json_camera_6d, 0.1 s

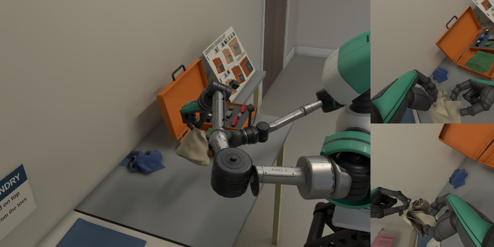R 84 75 1492, -63 31 -72, -76 -4 65, 30, tips 15 24 124, 24 70 125, 6 69 125, -10 40 66, -21 39 59. L 38 13 1444, 0 82 57, 70 40 -59, 0, tips 16 -44 122, 23 -53 124, 6 -56 124, -10 -43 56, -22 -42 51. Base. Camera 1838, -6 -86 -51
{"right": {"position": [0.084, 0.075, 1.492], "rotation": [-0.176, -0.950, -0.258, -0.760, -0.035, 0.649], "gripper": 0.030, "thumb": [0.015, 0.024, 0.124], "index": [0.024, 0.070, 0.125], "middle": [0.006, 0.069, 0.125], "ring": [-0.010, 0.040, 0.066], "little": [-0.021, 0.039, 0.059]}, "left": {"position": [0.038, 0.013, 1.444], "rotation": [0.710, -0.400, 0.579, 0.704, 0.402, -0.585], "gripper": 0.000, "thumb": [0.016, -0.044, 0.122], "index": [0.023, -0.053, 0.124], "middle": [0.006, -0.056, 0.124], "ring": [-0.010, -0.043, 0.056], "little": [-0.022, -0.042, 0.051]}, "base": [0.000, 0.000, 0.000]}

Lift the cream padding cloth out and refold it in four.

{"right": {"position": [0.079, 0.078, 1.486], "rotation": [-0.177, -0.949, -0.260, -0.759, -0.036, 0.650], "gripper": 0.022, "thumb": [0.015, 0.028, 0.124], "index": [0.024, 0.066, 0.125], "middle": [0.006, 0.065, 0.125], "ring": [-0.011, 0.040, 0.066], "little": [-0.020, 0.039, 0.059]}, "left": {"position": [0.038, 0.013, 1.444], "rotation": [0.710, -0.401, 0.579, 0.704, 0.402, -0.585], "gripper": 0.000, "thumb": [0.017, -0.053, 0.118], "index": [0.022, -0.049, 0.122], "middle": [0.006, -0.049, 0.121], "ring": [-0.011, -0.043, 0.056], "little": [-0.021, -0.042, 0.051]}, "base": [0.000, 0.000, 0.000]}
